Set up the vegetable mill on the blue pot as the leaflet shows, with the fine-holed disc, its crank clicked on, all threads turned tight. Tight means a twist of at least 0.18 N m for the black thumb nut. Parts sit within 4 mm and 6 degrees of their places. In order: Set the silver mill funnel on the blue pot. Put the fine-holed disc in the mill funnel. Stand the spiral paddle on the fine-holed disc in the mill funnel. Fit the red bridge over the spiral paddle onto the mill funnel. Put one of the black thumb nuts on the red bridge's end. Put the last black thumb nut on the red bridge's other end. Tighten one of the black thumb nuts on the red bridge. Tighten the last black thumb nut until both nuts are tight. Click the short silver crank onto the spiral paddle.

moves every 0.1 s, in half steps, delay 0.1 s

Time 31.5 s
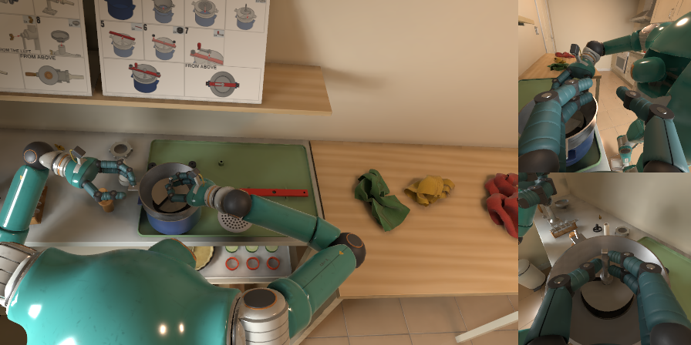C552 R467715400422542547552500586006t500489646i512512647m488512646e583699348 L441694380596507472472496404033t500526646i512475647m488475647e364738344

hold
hold
R499498498498504497500
R497498499496508493500
R497498499495510491500
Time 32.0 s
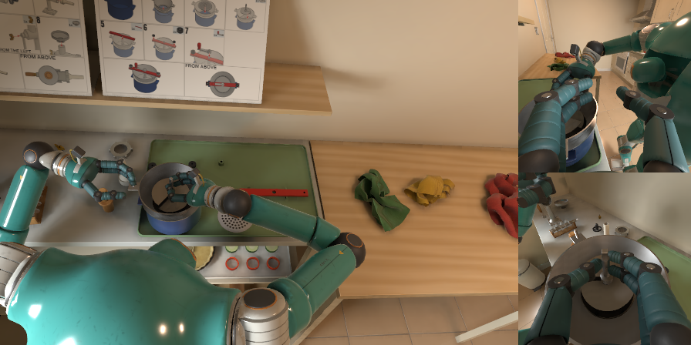C552 R467715400423543548553500585006t500489646i512512647m488512646e583699348 L441694380596507472472497404033t500526646i512475647m488475647e364738344

R499500498495510491500
R499506498497508495500
R500512500t500508497i500490496
R500520500499502498500
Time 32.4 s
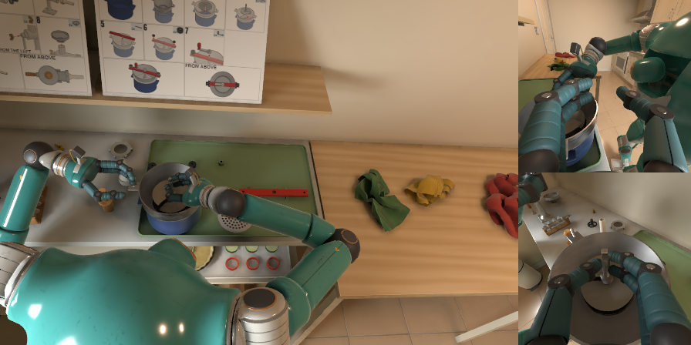C552 R467715400429548551558500581006t500489646i512512647m488512646e580700351 L441694380596507472472497404033t500526646i512475647m488475647e364738344

R500520500
R500514500
hold
hold
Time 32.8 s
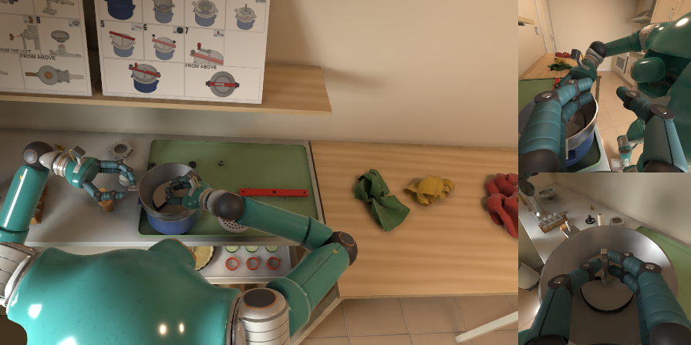C552 R467719400430549552559500581006t500489646i512511647m488511646e579703350 L441694380596507472472497404033t500526646i512475647m488475647e364738344

R500500500t500504498i500495498m500498499
Rt500499500i500500501m500500501
Rt500498500i500502500m500502500
R502496499t500498500i500503500m500503500
R511478491t500497499i500504499m500504499
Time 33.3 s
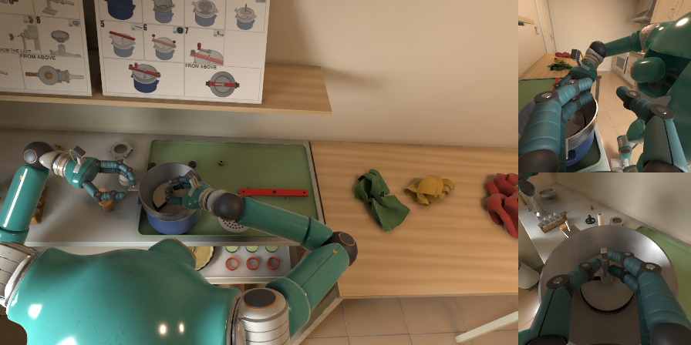C552 R467719400430549552559500581009t500487646i512513648m488513646e579703350 L441694380596507472472497404033t500526646i512475647m488475647e364738344

R523460484t500501500i500500499m500500499
R536446482497500502500t500492500i500507500m500508501
R540442486490502503500t500484500i500514500m500516501
R548448500477510504500t500485500m500514501
